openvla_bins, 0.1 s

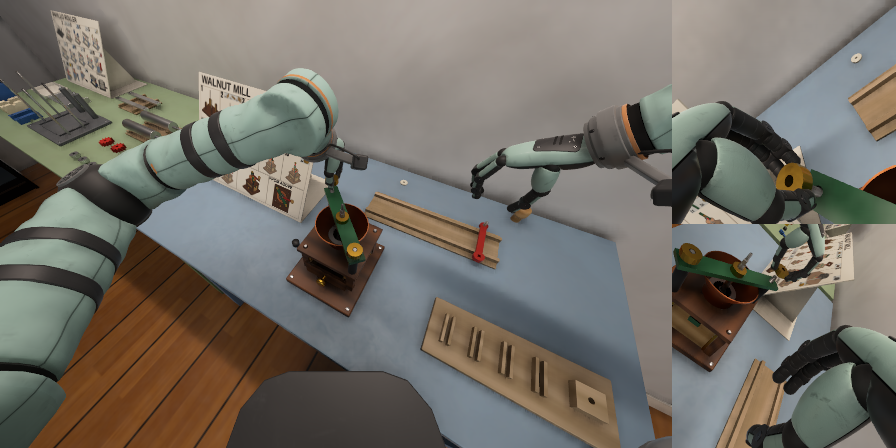R 247 -39 345, 1 59 80, -77 -51 39, 38, tips 12 14 104, 18 64 105, 4 64 105. L -6 -92 455, 0 60 80, -26 77 -58, 19, tips 13 -23 104, 18 -54 105, 4 -55 106. Base. Head 0 43. Camera 514, 0 -60 -80

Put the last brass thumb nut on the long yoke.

128 128 128 128 128 128 120 128 128 128 128 128 128 128 128 128 128 129 129 129 126 129 14 128 128 128 128 128 128 128 128 128 128 128 128 128 128
